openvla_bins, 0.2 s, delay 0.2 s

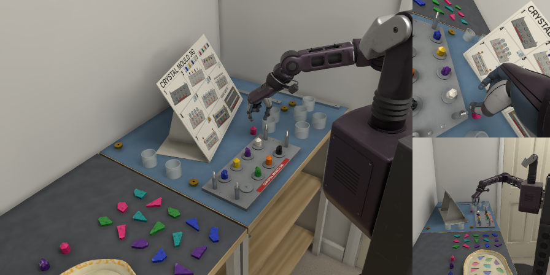R 168 -64 1231, 6 82 57, -100 7 0, 17, tips 13 18 104, 13 61 105, 5 36 62, -9 34 55, -18 32 50. Base. Camera 759, -6 -82 -57

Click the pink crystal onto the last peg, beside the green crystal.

126 129 150 129 148 142 56 128 128 128 128 128 128 128 128 128 128 128 128 128 128 128 128 128 128
